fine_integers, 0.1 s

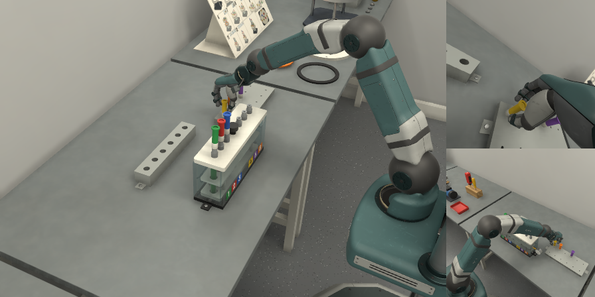R 672 -166 62, 5 -1 -100, 96 -29 5, 29, tips 15 25 124, 24 69 125, 7 69 125. Base. Camera 24 1015 938, 38 -69 -62, -87 -49 2
67198,-16609,6157,24884,18501,515,2899,1525,2485,12424,2355,6890,12515,655,6877,12528,0,0,0

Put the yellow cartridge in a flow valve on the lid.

67172,-16600,6217,24877,18488,502,2716,1521,2690,12424,2353,6687,12516,656,6623,12525,10,1,-5
